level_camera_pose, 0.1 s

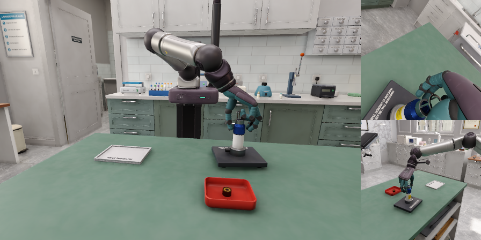R 193 174 597, -1 100 0, 100 1 0, 44, tips 15 17 124, 24 76 125, 6 77 125, -10 40 66, -21 39 60. Camera 1131, 0 25 97, 100 -1 0
R548543399499600500600501500044t500500500i500500500m500500500r500500500l500500500

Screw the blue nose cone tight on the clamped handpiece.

R548544399500600500588500548044m500501500l500501499
